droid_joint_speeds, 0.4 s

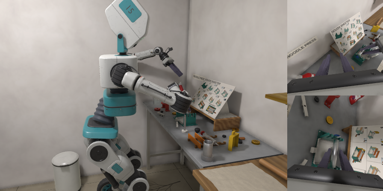R joints 66 25 -85 110 -144 63 -12, 500 51 73, 51 42 -75, 80 8 59, 35. L joints 105 80 -89 111 -81 59 0, 533 313 293, 60 -37 -71, -52 -85 0, 40. Torso joints 257. Base. Camera 0 -1262 536, 15 96 -24, 99 -15 -1

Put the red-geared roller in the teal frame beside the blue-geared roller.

[0.19, 0.19, 0.15, 0.31, 0.32, 0.24, -0.03, 0.67, 0.00, 0.00, 0.00, 0.00, 0.00, 0.00, 0.00, 0.69, 0.000, 0.000, 0.000, 0.000]
